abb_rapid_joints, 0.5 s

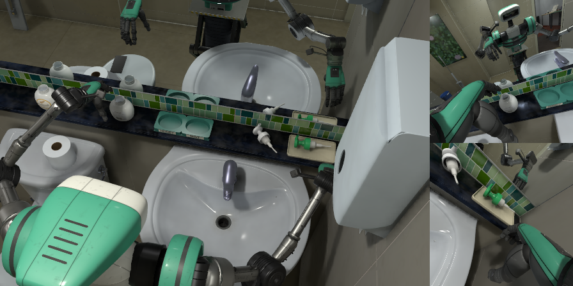R joints 29 42 21 81 35 -81 -17, 518 -580 1016, 4 -10 -99, 99 -13 5, 74, tips 15 3 124, 21 92 125, 4 93 125, -12 90 122, -28 92 108. L joints 74 51 -40 109 56 -88 58, 554 201 1219, 21 -26 -94, -97 -20 -16, 96, tips 15 12 123, 21 -106 124, 4 -106 125, -13 -107 122, -28 -104 102. Torso joints 315. Base. Camera -324 -346 2310, 58 11 -80, 20 -98 1
T_ROB_R: MoveAbsJ [29.2,42.2,20.6,81.3,35.4,-81.2,-17.3], vmax, fine, tool0;
T_ROB_R: g_MoveTo 74.2;
T_ROB_R: Set_thumb [15.1,3.4,124.5];
T_ROB_R: Set_index [21.0,92.1,125.1];
T_ROB_R: Set_middle [4.0,93.0,125.4];
T_ROB_R: Set_ring [-12.4,89.9,121.7];
T_ROB_R: Set_little [-27.5,92.5,108.0];
T_ROB_L: MoveAbsJ [73.6,50.7,-40.4,108.6,55.7,-87.5,57.8], vmax, fine, tool0;
T_ROB_L: g_MoveTo 96.0;
T_ROB_L: Set_thumb [15.1,12.0,123.1];
T_ROB_L: Set_index [21.1,-105.7,124.2];
T_ROB_L: Set_middle [4.0,-106.2,125.3];
T_ROB_L: Set_ring [-12.5,-106.9,121.5];
T_ROB_L: Set_little [-28.1,-104.4,102.2];
Set_torso [314.6];
Set_base [0.0,0.0,0.0];

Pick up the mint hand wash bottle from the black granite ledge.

T_ROB_R: MoveAbsJ [37.7,40.2,6.2,87.8,24.0,-79.4,-11.1], vmax, fine, tool0;
T_ROB_R: g_MoveTo 58.8;
T_ROB_R: Set_thumb [15.2,8.1,124.5];
T_ROB_R: Set_index [21.0,86.4,125.2];
T_ROB_R: Set_middle [4.0,87.1,125.4];
T_ROB_R: Set_ring [-12.5,86.9,121.7];
T_ROB_R: Set_little [-27.6,88.8,109.4];
T_ROB_L: MoveAbsJ [40.6,61.9,-30.7,117.5,31.6,-53.6,93.3], vmax, fine, tool0;
Set_base [0.0,0.2,0.0];
